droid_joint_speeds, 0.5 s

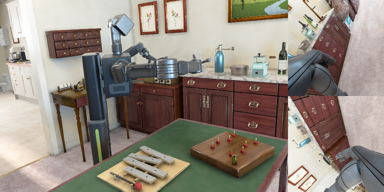R joints 101 54 -104 109 -4 23 -93, 518 -29 367, 11 89 45, 21 42 -88, 81, tips 13 -11 103, 20 89 104, 5 90 105, -8 34 56, -18 33 50. L joints -64 62 92 129 89 -81 11, 321 455 281, 0 0 -100, -100 0 0, 81, tips 13 10 103, 18 -89 104, 3 -90 105, -11 -90 102, -24 -88 86. Torso joints 714. Base. Camera 87 -1487 568, 7 96 -25, 99 -9 -7

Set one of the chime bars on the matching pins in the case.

[-0.27, 0.89, -0.13, 0.35, 1.65, -0.88, 0.15, 0.00, 0.000, 0.000, 0.000, 0.000, 0.000, 0.000, 0.000, 0.000, 0.000, 0.000, 0.000, 0.000, 0.000, 0.000, 0.000, 0.00, 0.00, 0.00, 0.00, 0.00, 0.00, 0.00, 0.00, 0.000, 0.000, 0.000, 0.000, 0.000, 0.000, 0.000, 0.000, 0.000, 0.000, 0.000, 0.000, 0.000, 0.000, 0.000, 0.000, 0.000, 0.000, 0.000]
